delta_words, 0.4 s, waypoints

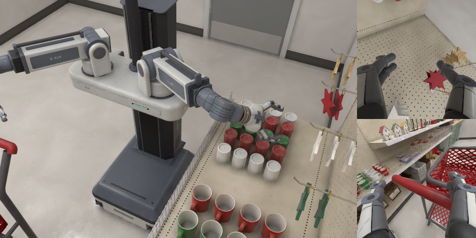R -693 830 793, 25 29 -92, -97 13 -22, 126, tips 0 -75 146, 12 74 147, -12 74 147. L 345 816 779, 86 47 20, 18 -65 74, 85, tips 0 52 145, 12 -50 147, -12 -50 147. Camera 1198, 0 71 70, 100 0 0

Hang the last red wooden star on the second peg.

done
